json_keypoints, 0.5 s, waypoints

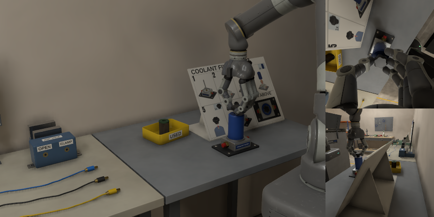R 514 -196 166, 1 0 -100, -99 -15 0, 34, tips 0 -27 176, 30 21 176, 0 30 178, -30 20 176. Camera -318 885 607, 72 -62 -31, -66 -75 -3
{"arm": {"points": [513.6, -195.2, 286.0, 540.8, -191.6, 166.1, 487.8, -199.7, 165.9], "thumb": [0.0, -27.2, 175.9], "index": [30.3, 20.7, 176.3], "middle": [0.0, 29.8, 178.4], "ring": [-30.3, 20.2, 176.5]}}

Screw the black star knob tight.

{"arm": {"points": [511.6, -195.1, 285.8, 538.0, -205.1, 165.9, 485.2, -187.2, 165.7], "thumb": [0.0, -29.3, 176.0], "index": [30.3, 22.7, 176.3], "middle": [0.0, 31.8, 178.4], "ring": [-30.3, 22.2, 176.5]}}
